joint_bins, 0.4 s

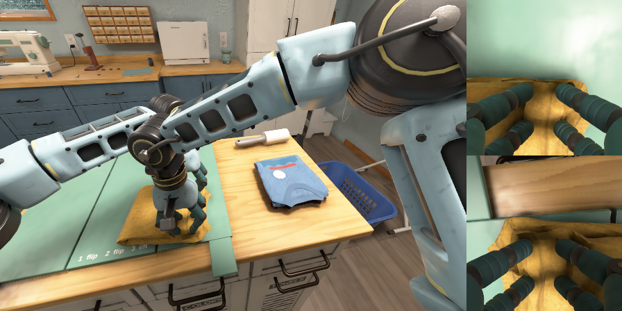R joints 140 3 -129 98 -38 63 163, 406 4 878, 0 -3 -100, 17 98 -3, 18, tips 18 -17 131, 19 17 131, -19 17 132, -19 -17 131. L joints 100 7 -91 69 -79 92 -38, 508 -18 877, -1 -3 -100, -17 -98 3, 18, tips 18 17 131, 19 -17 131, -19 -17 131, -19 16 131. Torso joints 539. Base. Camera 136 -26 1254, 76 -24 -60, -30 -95 0

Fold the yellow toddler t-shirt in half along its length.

131 140 124 139 123 126 119 41 128 128 128 128 128 128 128 128 127 128 128 128 128 116 128 116 127 127 134 40 128 128 128 128 128 128 128 128 127 128 128 128 128 128 128 128
